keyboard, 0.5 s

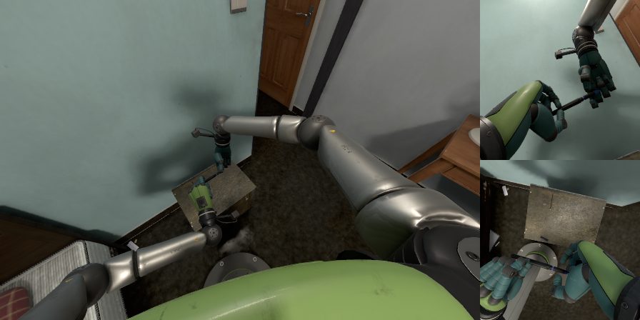R -86 609 363, 9 58 -81, -20 81 55, 15, tips 17 26 106, 17 68 108, 6 44 74, -10 40 65, -22 40 59. L -151 614 334, -14 47 87, 36 84 -40, 0, tips 18 -37 106, 19 -56 108, 6 -45 62, -10 -43 56, -22 -42 51. Camera 949, 0 81 59, 100 0 0

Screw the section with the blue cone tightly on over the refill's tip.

R> d2 r8 w5 i30 q2 j17 little 1 -1 2 L> d2 f5 s1 k27 e8 l23 thumb 0 -4 -2 index 1 3 -2
